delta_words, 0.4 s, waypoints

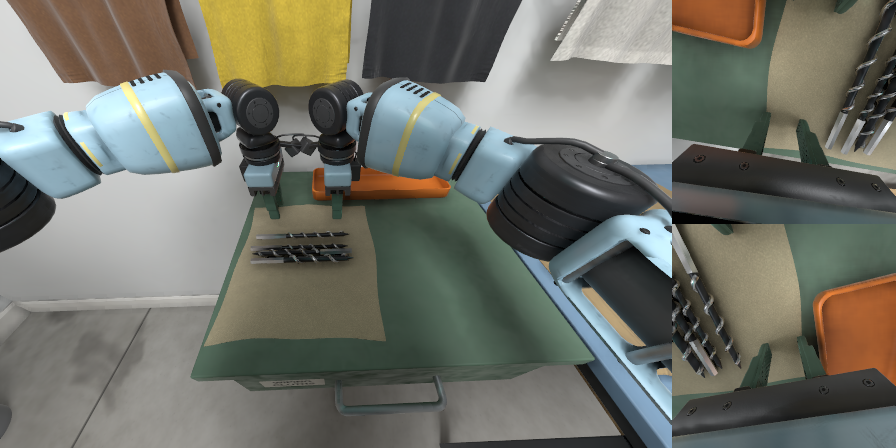R 2 331 385, 0 100 -1, -3 1 100, 37. L -134 328 383, 1 100 1, 1 1 -100, 37. Base. Head 0 45. Camera 1152, 0 71 71, 100 0 0

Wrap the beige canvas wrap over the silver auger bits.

R down 8 away 1 tipaway 0 L down 8 near 1 tipaway 0 E500499
